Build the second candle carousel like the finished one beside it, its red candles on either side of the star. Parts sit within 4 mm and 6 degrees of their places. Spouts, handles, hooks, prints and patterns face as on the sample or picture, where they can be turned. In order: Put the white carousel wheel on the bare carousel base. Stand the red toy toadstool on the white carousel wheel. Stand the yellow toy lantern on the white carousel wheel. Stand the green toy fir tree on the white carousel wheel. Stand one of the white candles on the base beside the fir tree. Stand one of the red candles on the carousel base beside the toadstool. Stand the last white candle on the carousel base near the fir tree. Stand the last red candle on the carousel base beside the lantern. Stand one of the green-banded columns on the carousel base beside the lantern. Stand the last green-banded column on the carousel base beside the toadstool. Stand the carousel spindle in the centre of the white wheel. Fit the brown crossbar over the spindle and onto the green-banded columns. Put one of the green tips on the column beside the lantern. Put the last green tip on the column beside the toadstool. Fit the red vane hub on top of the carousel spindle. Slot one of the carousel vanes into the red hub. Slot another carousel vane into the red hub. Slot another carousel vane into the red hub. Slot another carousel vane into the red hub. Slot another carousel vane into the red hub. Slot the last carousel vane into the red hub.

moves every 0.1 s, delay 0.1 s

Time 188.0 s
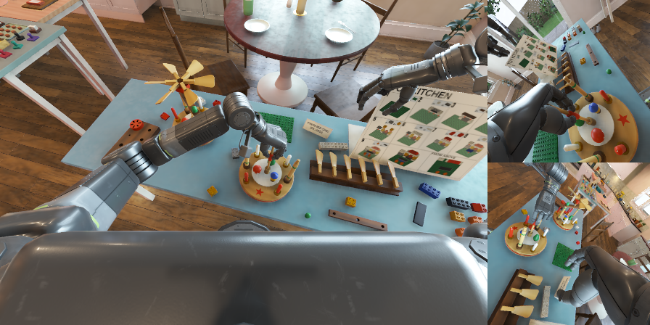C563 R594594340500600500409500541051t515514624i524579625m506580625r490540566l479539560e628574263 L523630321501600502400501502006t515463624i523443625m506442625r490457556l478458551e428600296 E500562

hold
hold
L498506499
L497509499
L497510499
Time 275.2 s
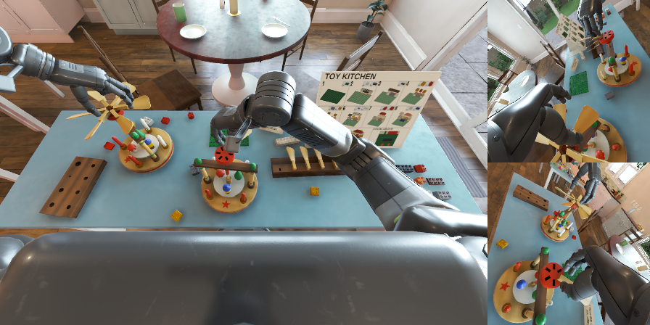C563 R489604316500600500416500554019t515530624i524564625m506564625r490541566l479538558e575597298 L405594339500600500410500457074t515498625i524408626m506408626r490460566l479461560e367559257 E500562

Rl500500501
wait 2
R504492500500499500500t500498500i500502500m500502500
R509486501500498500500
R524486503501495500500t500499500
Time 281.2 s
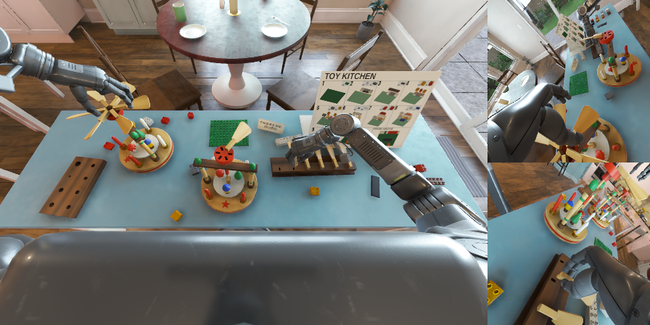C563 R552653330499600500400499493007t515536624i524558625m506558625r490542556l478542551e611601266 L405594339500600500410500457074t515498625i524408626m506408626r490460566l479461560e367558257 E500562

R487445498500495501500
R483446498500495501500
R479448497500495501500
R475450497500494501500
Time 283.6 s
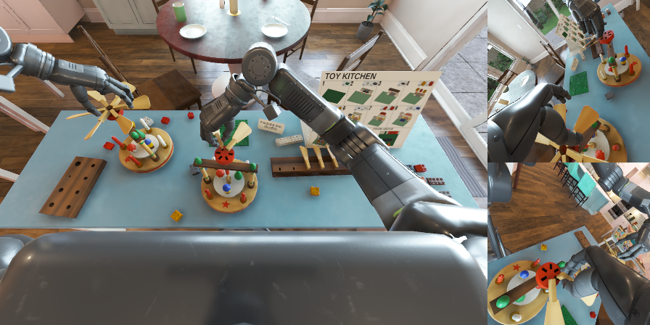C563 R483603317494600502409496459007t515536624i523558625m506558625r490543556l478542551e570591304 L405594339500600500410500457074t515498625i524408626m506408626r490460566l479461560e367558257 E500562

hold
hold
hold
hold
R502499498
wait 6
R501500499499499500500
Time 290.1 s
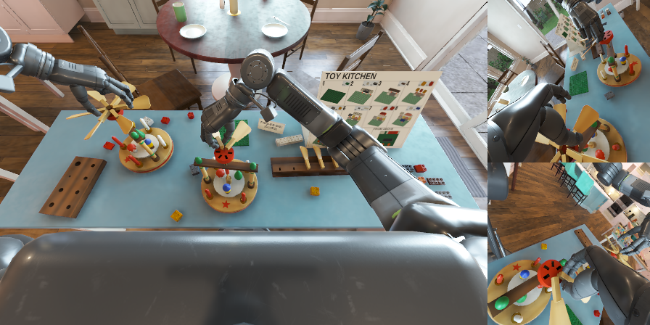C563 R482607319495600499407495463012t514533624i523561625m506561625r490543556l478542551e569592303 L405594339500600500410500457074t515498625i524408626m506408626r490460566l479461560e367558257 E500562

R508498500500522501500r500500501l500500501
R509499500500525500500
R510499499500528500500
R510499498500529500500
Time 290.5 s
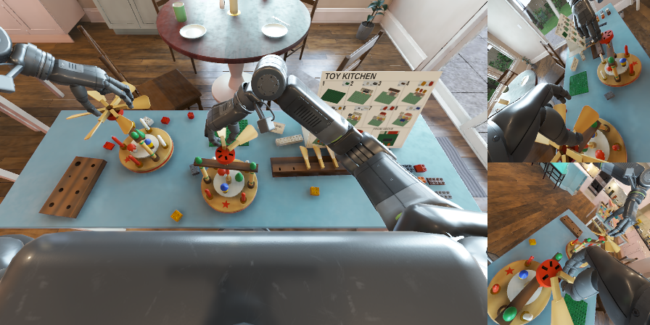C563 R485607320495600501400495494016t514532624i523562625m507563625r490543557l478542552e575595300 L405594339500600500410500457074t515498625i524408626m506408626r490460566l479461560e367558257 E500562

R510499498500531500500
R509499497500531500500r500499500l500499500
R509499496500530500500
R509499495500528500500
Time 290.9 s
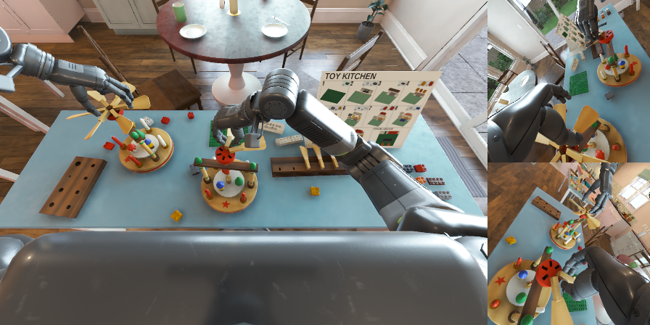C563 R489607319496600503408495538016t514532624i523562625m507563625r490542557l478541552e580598296 L405594339500600500410500457074t515498625i524408626m506408626r490460566l479461560e367558257 E500562

R508499495500525500500
R506500495500522500500
R504500495500518500500r500500501l501500501
R503499497500511500500
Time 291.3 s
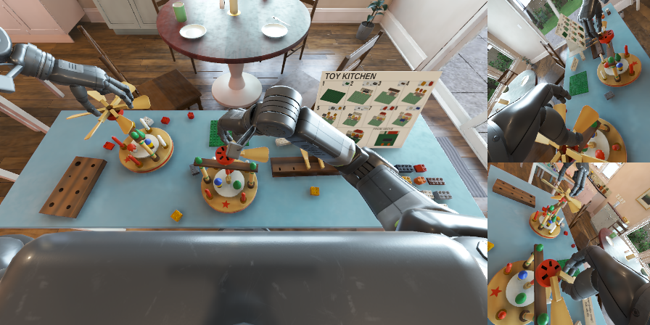C563 R492607318497600504426495567016t514532624i523562625m507563625r490542557l478541552e579601293 L405594339500600500410500457074t515498625i524408626m506408626r490460566l479461560e367558257 E500562

R502499498500504500500
Rr500500501l500500501
hold
hold
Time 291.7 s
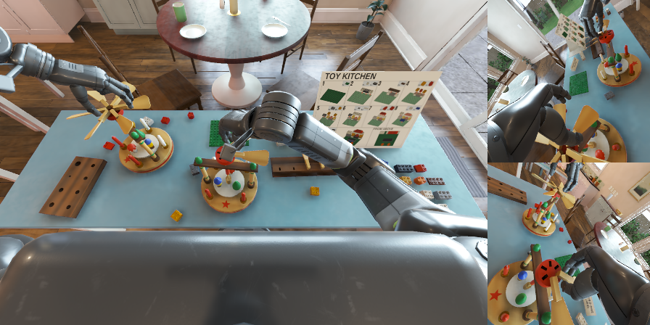C563 R492607317497600504431495572016t514532624i523562625m507563625r490542559l478541553e577602293 L405594339500600500410500457074t515498625i524408626m506408626r490460566l479461560e367558257 E500562

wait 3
R501500500
hold
Ri500501500m500501500r500499501l501500501
R501499499t501499500r500498503l500500502
Rr500498503l500500503
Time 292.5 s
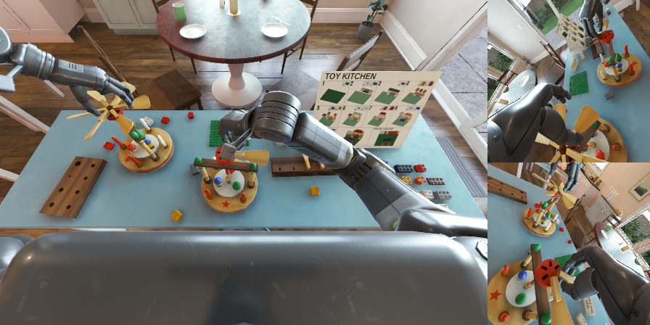C563 R492607317497600504431495572016t514532624i523562625m507563625r490542559l478541554e577602293 L405594339500600500410500457074t515498625i524408626m506408626r490460566l479461560e367558257 E500562

R501495499r500498503l500500502
R501490499m500499500r500500505l501498504
R498489497499495499500t500503500i500496500m500495500
R494492494496489497500
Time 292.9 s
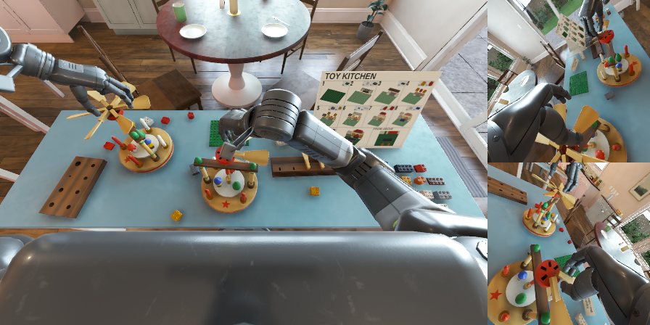C563 R492605317497600504431495572017t515531624i523563625m507563625r491539564l478540557e577602294 L405594339500600500410500457074t515498625i524408626m506408626r490460566l479461560e367558257 E500562

R495496494496490497500i500496500m500495500
R498498496498495499500t500503500i500496500m500496500
R501500498i500496500
R502501499t500503500
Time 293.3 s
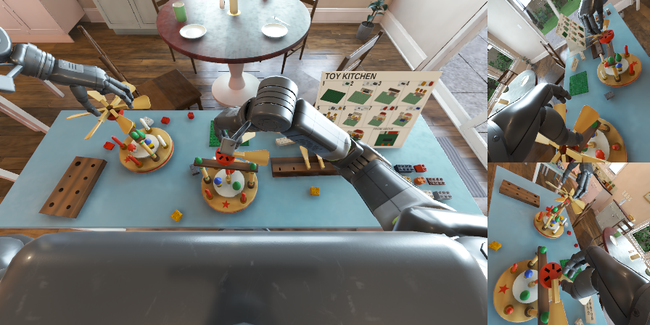C563 R490603315500600500422500563009t515534624i523558625m507557625r491540566l479539560e574599297 L405594339500600500410500457074t515498625i524408626m506408626r490460566l479461560e367558257 E500562

R502502500t500503500
R501503500499501501500m500498499r500500499
R500505499498501501500t501509497i499495499m499495498r500500497l500501498
R498506497498501501500t502516494i499492497m499492496l501500497
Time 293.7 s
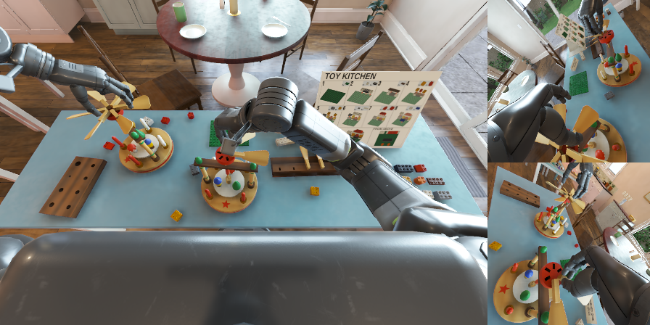C563 R490604315499600499423500563002t515538624i523555625m506555625r491540566l479539560e575600296 L405594339500600501410500457074t515498625i524408626m506408626r490460566l479461560e367559257 E500562

R497506496499501501500t502516494i499493497m499493497r500500497l501500497
R496505495499501501500t501508497i499496498m500497499r500500497l501500497
R497506496499501500500t501504498i499498499m500499500
R499507498t501506498m500499500r500500497l500500498
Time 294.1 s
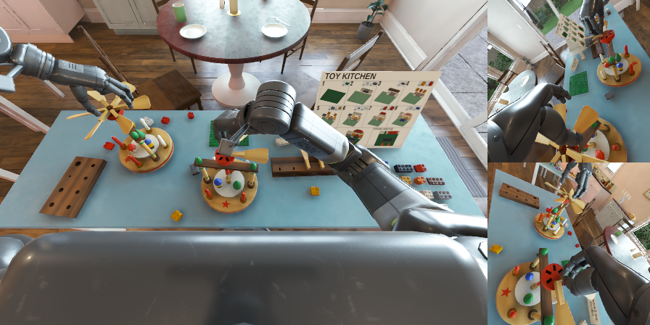C563 R488605314497600498424499565000t515542622i523551624m505550622r491540562l479539556e574601295 L405594339500600501410500457074t515498625i524408626m506408626r490460566l479461560e367559257 E500562

R501507499t502507497i499498499m500499500l500501498
Rt502509497i499497499m500498500r499501497
R502505498500500499500l500501498
R502502497501498498500t502510496i500496499m500497499
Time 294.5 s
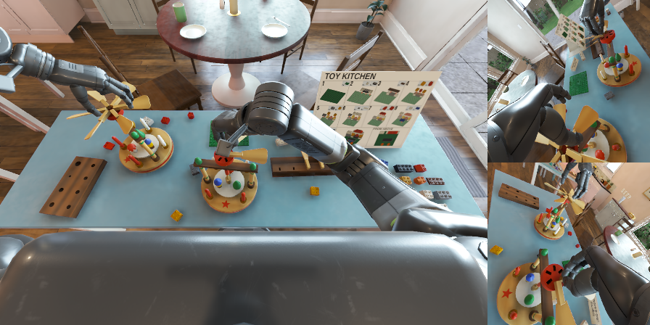C563 R488605314497600498424499565000t514542622i522551623m506549622r491540559l479540553e573601296 L405594339500600501410500457074t515498625i524408626m506408626r490460566l479461560e367559257 E500562

R501499497t502507497i500499500m501500500r500501500l501500500
R501496498501498498500t501498500i501505501m501507501r500500502l500500502
R502495501t500489502i501511501m500513502r500500506l500499505
R505495505t499487502i501511501m500513502
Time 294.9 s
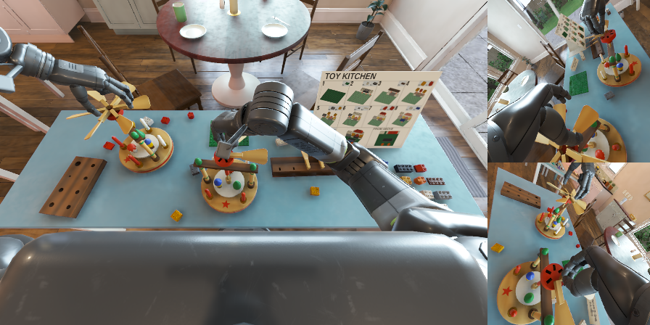C563 R488605313499600499423500563000t516542622i523553624m506552623r490541559l479540553e573600296 L405594339500600500410500457074t515498625i524408626m506408626r490460566l479461560e367558257 E500562

R505497505501500500500i500508501r500500503
R504498503r500500502l500500502
Rr500500502
Rr500500502l500500502
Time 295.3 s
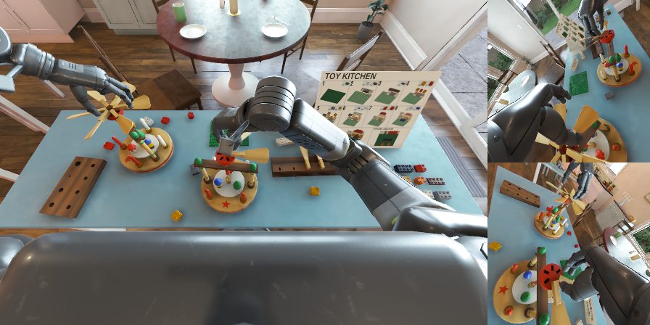C563 R489604315500600500422500563019t515530624i524564625m506564625r490540564l478539558e574599297 L405594339500600500410500457074t515498625i524408626m506408626r490460566l479461560e367558257 E500562

hold
hold
R504492499500499500500t500498500i500502500m500501500
R510484500500497500500
R524483504500495500500m500501500
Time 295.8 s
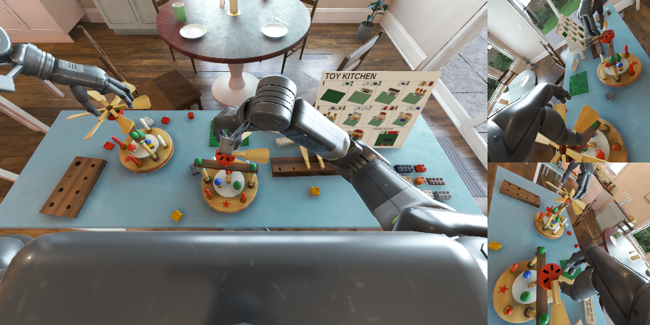C563 R490602315500600500422500563021t515529624i524565625m506565625r490540566l478539560e574599297 L405594339500600500410500457074t515498625i524408626m506408626r490460566l479461560e367558257 E500562

R539487507500492500500
R550494508500491500500
R554500508500490501500
R554506508500490501500
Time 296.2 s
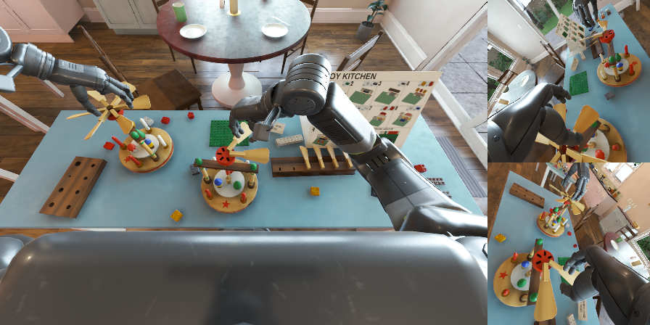C563 R504597318500600500416500555023t515528624i524566625m506566625r490540566l478539560e587595295 L405594339500600500410500457074t515498625i524408626m506408626r490460566l479461560e367558257 E500562

R552510508499490500500e542498468
R552514508500490499500
R550518508500490500500
R550522508500490500500
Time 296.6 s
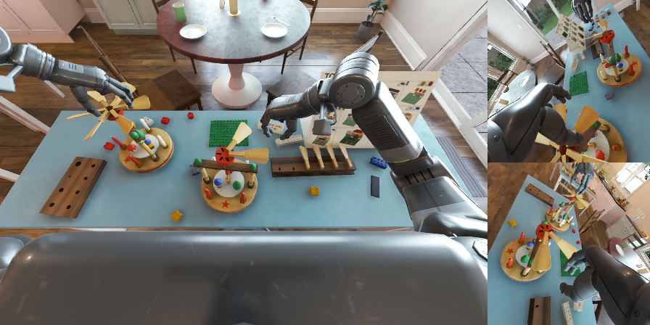C563 R525602322500600500409500542023t515528624i524566625m506566625r490540566l478539560e605594282 L405594339500600501410500457074t515498625i524408626m506408626r490460566l479461560e367559257 E500562

R549525508500490500500
R546529508500490500500
R543532507500490500500
R540536506500490499500
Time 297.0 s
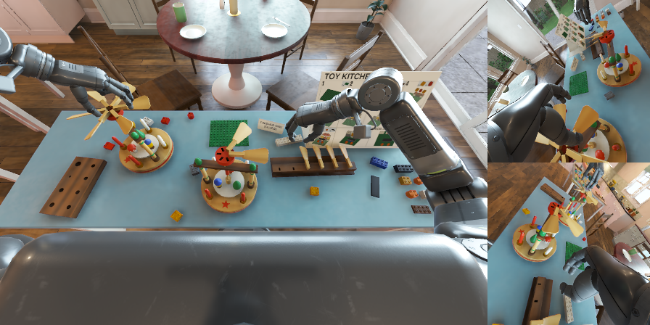C563 R545612326499600500404499528023t515528624i524566625m506566625r490540566l478539560e617592268 L405594339500600500410500457074t515498625i524408626m506408626r490460566l479461560e367559257 E500562

R536539506500490499500
R531543505500490500500
R527546504501490500500
R521548503501490500500
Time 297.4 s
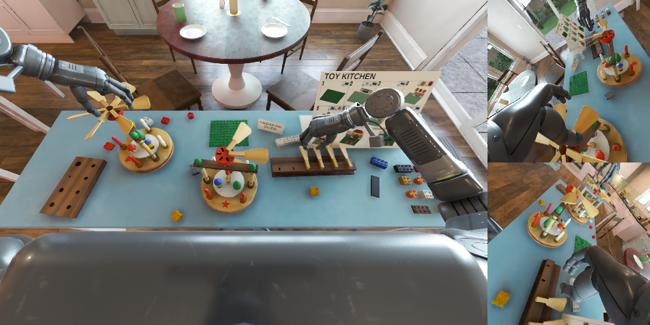C563 R560629329499600499401499514023t515528624i524566625m506566625r490540566l478539560e620592262 L405594339500600501410500457074t515498625i524408626m506408626r490460566l479461560e367559257 E500562

R516549503501491499500
R510545502500492499500
R506540500500492500500
R503530500500494500500
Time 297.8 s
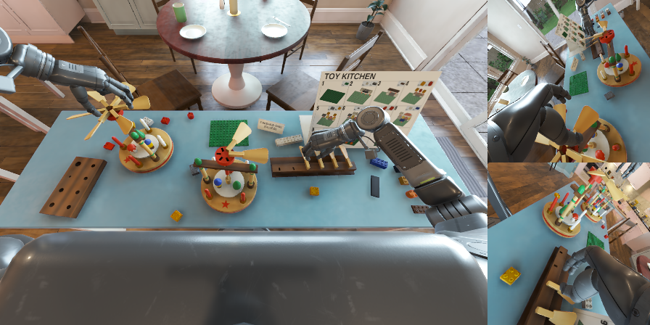C563 R567649330500600500400500501023t515528624i524566625m506566625r490540566l478539560e616597261 L405594339500600501410500457074t515498625i524408626m506408626r490460566l479461560e366559257 E500562

R501520500
R501511500501499499500
R500505499
R500502499
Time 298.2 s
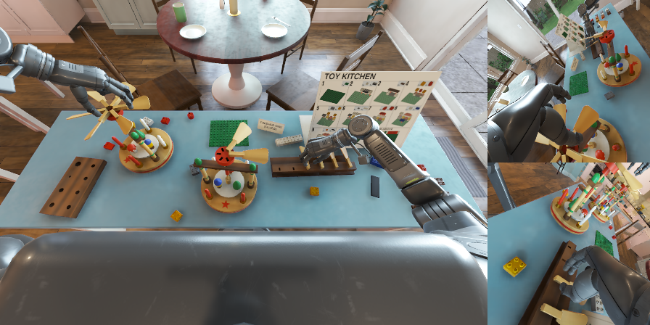C563 R568659330500600500400500496023t515528624i524566625m506566625r490540566l478539560e613600262 L405594339500600500410500457074t515498625i524408626m506408626r490460566l479461560e367559257 E500562

hold
hold
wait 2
R501503500
R501507501
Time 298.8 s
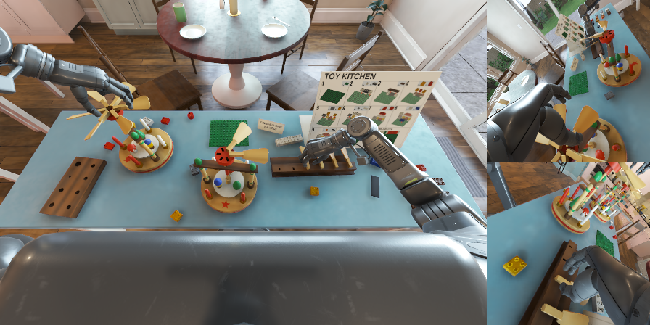C563 R568660330500600500400500495023t515528624i524566625m506566625r490540566l478539560e613601262 L405594339500600500410500457074t515498625i524408626m506408626r490460566l479461560e367559257 E500562

R500511501
R500513501t500502500i500497500m500497500
R500510500t500504500i500495500m500495500
R500506499i500495500m500495500
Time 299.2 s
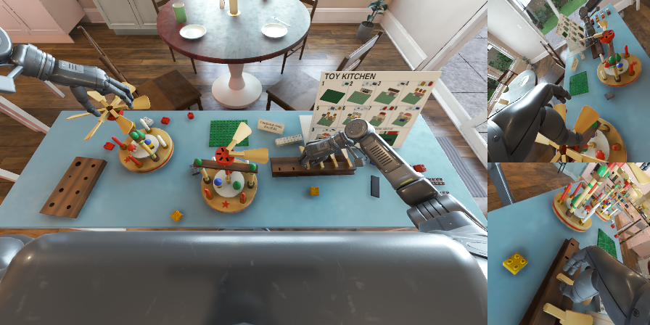C563 R568664330500600500400500495022t515528624i524565625m506565625r490540566l478539560e611602263 L405594339500600500410500457074t515498625i524408626m506408626r490460566l479461560e367559257 E500562

Rt500503501i500495500m500495500
Rt500503501i500495500m500495500
Rt500504500i500495500m500495500
Rt500506500i500494500m500495500
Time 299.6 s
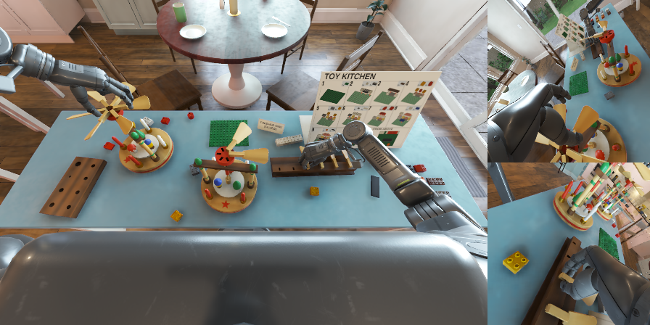C563 R568666330500600500400500496012t515532625i524559626m506558625r490540566l478539560e611603263 L405594339500600500410500457074t515498625i524408626m506408626r490460566l479461560e367559257 E500562

Rt501505499i500498499m500498499
Rt501513496i499494497m499495497r500500498l501500498
R501500500t502521492i498491496m499491495r500500497
Rt502522491i497489496m499490495r500500497l501500497
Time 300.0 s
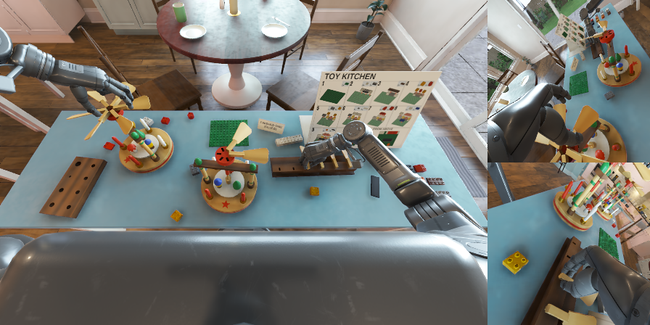C563 R568666330500600500400500495008t515534625i524557626m506557626r490540566l479539559e611603263 L405594339500600500410500457074t515498625i524408626m506408626r490460566l479461560e367559257 E500562

Rt502522492i497488496m499488495r500500497
Rt502521492m499488494r500500497l500500498
Ri498488495r500500497l500500498
R500499501
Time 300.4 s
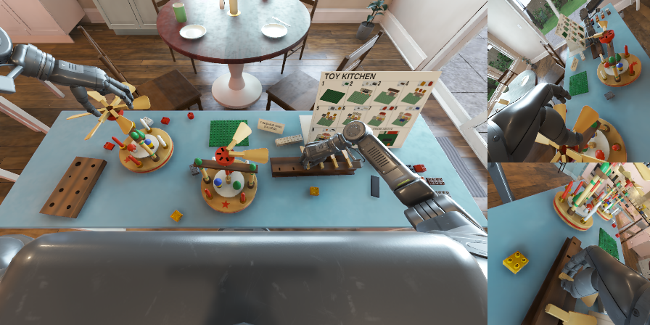C563 R568666330500600500400500495007t515535624i523557626m506557626r490540562l479540556e611603263 L405594339500600501410500457074t515498625i524408626m506408626r490460566l479461560e367559257 E500562

Rr500500497l500501498
hold
Rr500501498l500501498
hold
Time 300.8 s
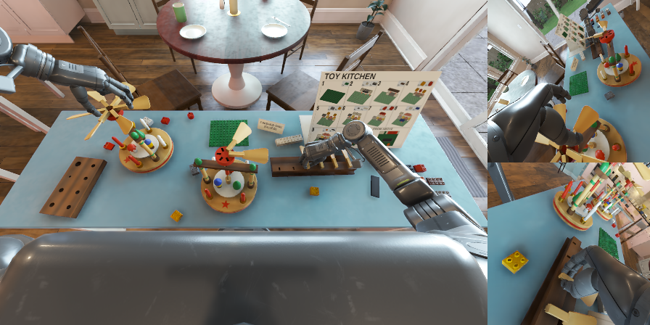C563 R568666331500600500400500496006t515535624i524556625m506556625r490540558l479541553e611603263 L405594339500600500410500457074t515498625i524408626m506408626r490460566l479461560e367559257 E500562

R500493499
R500482499r499501499l500501498
R500468499500498501500
R497455499501496501500
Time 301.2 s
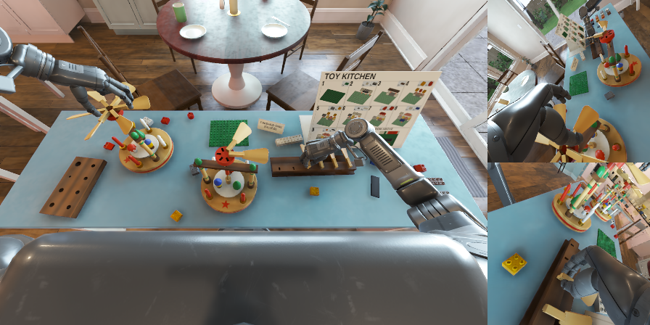C563 R568661330500600500400500495006t515535624i524556625m506556625r490541557l478541551e612602263 L405594339500600500410500457074t515498625i524408626m506408626r490460566l479461560e367559257 E500562

R494448498501495501500r500501499
R489446498500494501500
R485447497500494501500
R480448497500495501500
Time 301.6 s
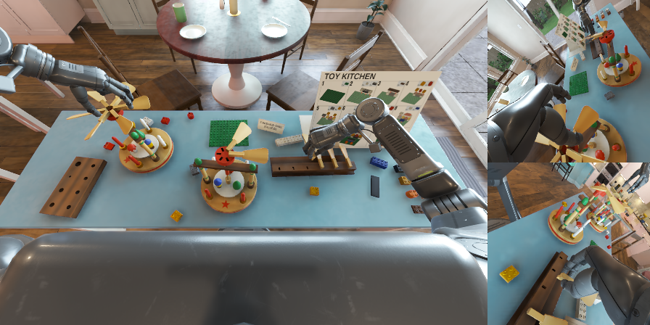C563 R564639330499600501401499487006t515535624i524556625m506556625r490542556l478542551e616596265 L405594339500600500410500457074t515498625i524408626m506408626r490460566l479461560e366559257 E500562

R475450496500495501500
R471452495501495501500
R467456494501494501500
R464459493500494502500
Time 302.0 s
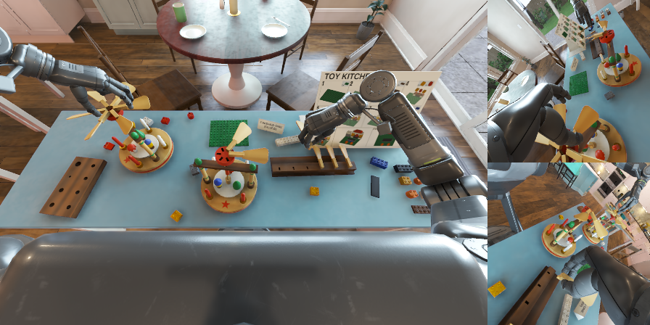C563 R553619328498600502402498480006t515535624i524556625m506556625r490542556l478542551e615592271 L405594339500600500410500457074t515498625i524408626m506408626r490460566l479461560e367559257 E500562

R460462493500495502500
R458465493500496501500
R456468492501495501500
R453471492501495501500
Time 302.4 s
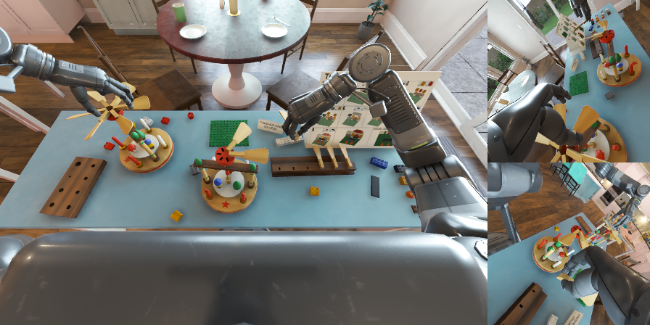C563 R536604325496600502404497473006t515535624i524556625m506556625r490542556l478542551e608591282 L405594339500600500410500457074t515498625i524408626m506408626r490460566l479461560e367559257 E500562

R452475492500495502500
R450478491500495502500
R449483490501496502500
R448487490501496502500
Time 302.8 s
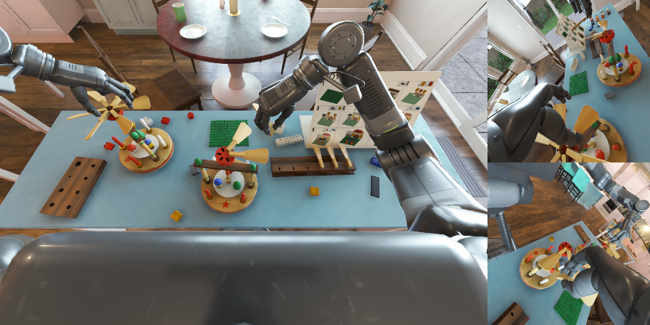C563 R515594322494600503406495466006t515535624i524556625m506556625r490542556l478542551e594589295 L405594339500600500410500457074t515498625i524408626m506408626r490460566l479461560e367559257 E500562

R447493490501496502500
R448499490500496501500
R453508491500496501500
R462518493501496502500
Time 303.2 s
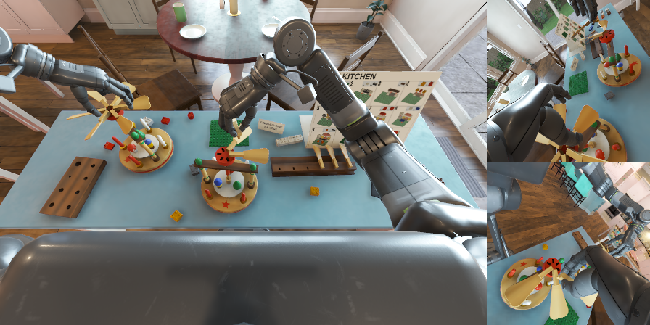C563 R493592318493600503408494460006t515535624i524556625m506556625r490542556l478542551e578588303 L405594339500600500410500457074t515498625i524408626m506408626r490460566l479461560e367559257 E500562

R476523494
R489521496
R498514498500499501500
R501508499
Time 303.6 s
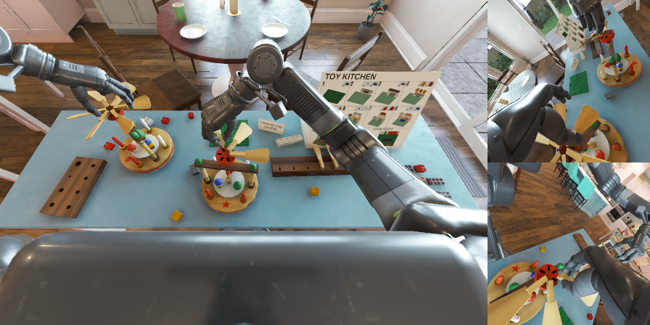C563 R484601316491600503410493457006t515535624i524556625m506556625r490542556l478542551e570592303 L405594339500600500410500457074t515498625i524408626m506408626r490460566l479461560e367559257 E500562

R501503500
hold
R501500499
hold
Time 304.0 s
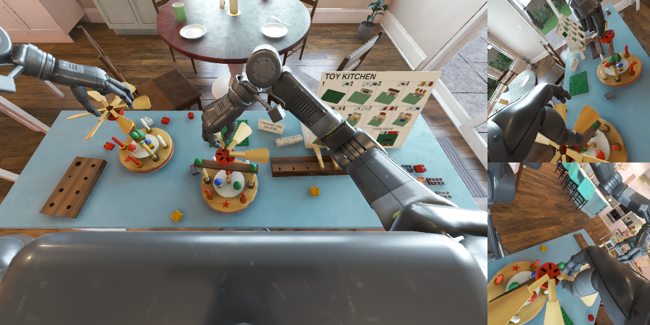C563 R483603316491600503410493457006t515535624i524556625m506556625r490542556l478542551e570593302 L405594339500600500410500457074t515498625i524408626m506408626r490460566l479461560e367559257 E500562

hold
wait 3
R502498498
hold
hold
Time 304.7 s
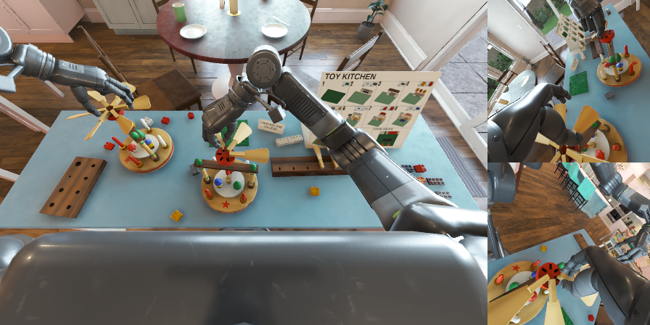C563 R484603316491600503410493457006t515535624i524556625m506556625r490542556l478542551e570593302 L405594339500600500410500457074t515498625i524408626m506408626r490460566l479461560e367559257 E500562

hold
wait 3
R501501498501500499500
R500503498501500497500
R500503498
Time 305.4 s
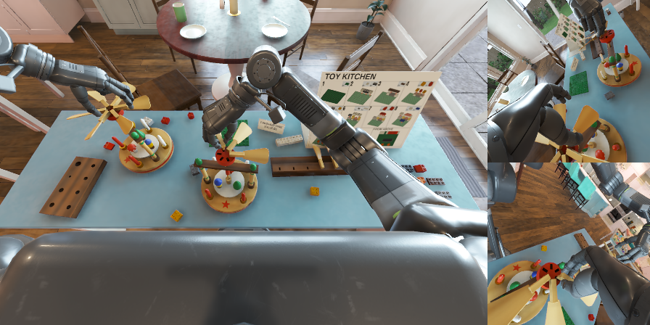C563 R484603316492600504410494457006t515535624i524556625m506556625r490542556l478542551e570593302 L405594339500600500410500457074t515498625i524408626m506408626r490460566l479461560e367559257 E500562

R501503499
R501503499
R501503499
R501502499
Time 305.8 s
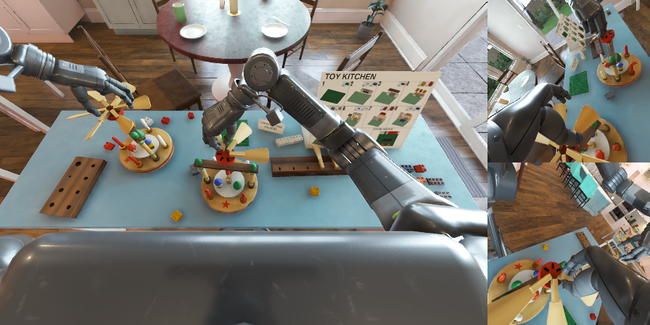C563 R484605316494600504410496457006t515535624i524556625m506556625r490542556l478542551e570593302 L405594339500600500410500457074t515498625i524408626m506408626r490460566l479461560e367559257 E500562

R501502499
R501502499
hold
hold
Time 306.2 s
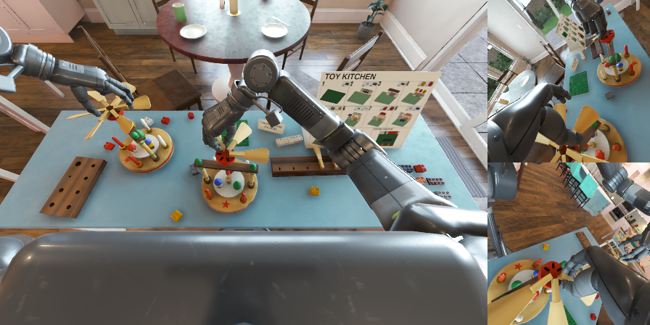C563 R483605316494600504410496457006t515535624i524556625m506556625r490542556l478542551e570594302 L405594339500600500410500457074t515498625i524408626m506408626r490460566l479461560e367559257 E500562

hold
R501502499
R501504499
R502506499
R502506499
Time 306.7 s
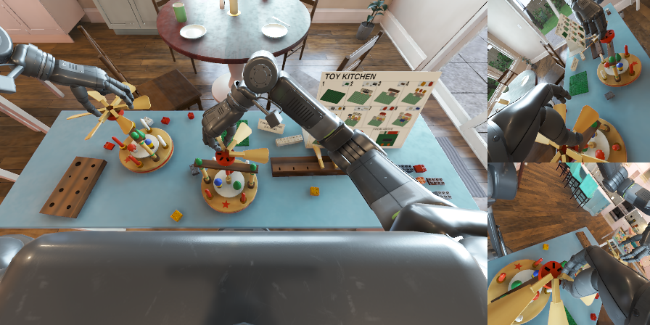C563 R483606316493600504410496457006t514535624i524556625m506556625r490542556l478542551e570594301 L405594339500600500410500457074t515498625i524408626m506408626r490460566l479461560e367559257 E500562

R502507499
R501507499
R501506499
hold
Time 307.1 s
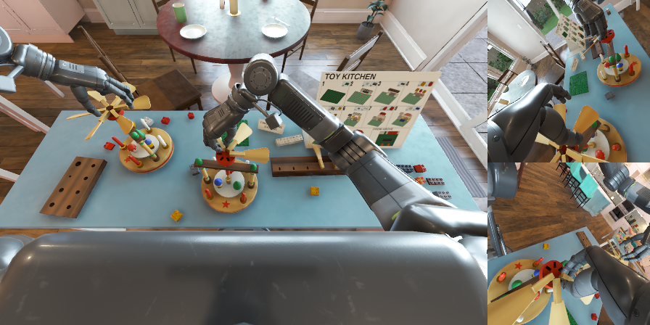C563 R483607316493600504410496457006t514535624i524556625m506556625r490542556l478542551e570595301 L405594339500600500410500457074t515498625i524408626m506408626r490460566l479461560e367559257 E500562

R502505499
hold
hold
R501502499t501511496i499495498m500494497
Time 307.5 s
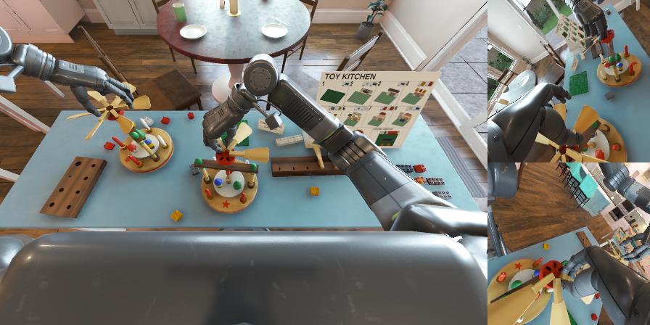C563 R483608316493600504410495457006t514534624i524555625m506556625r490542556l478542551e570595301 L405594339500600501410500457074t515498625i524408626m506408626r490460566l479461560e367559257 E500562

R500499499500500499500t501500500i500499500m500499500
R499498502t500499500i500501500m500501500
R499498505500501500500t500499500i500502500m500502500
R501498504500505501500t500499500i500502500m500502500
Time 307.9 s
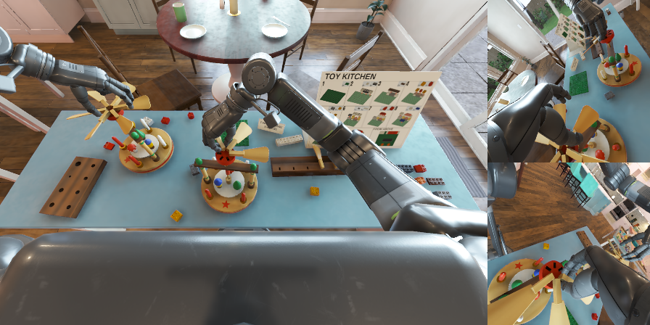C563 R483607317494600503410496457010t514532625i524557625m506558626r490542556l478542551e570594301 L405594339500600500410500457074t515498625i524408626m506408626r490460566l479461560e367559257 E500562

R503498502500510501500t500498500i500503500m500503500
R505499500500515500500t500497500i500505500m500505500r500500503l500499503
R506499500500519500500t501499499r500499504
R507499500500522500500t501500500r500498507l501498506
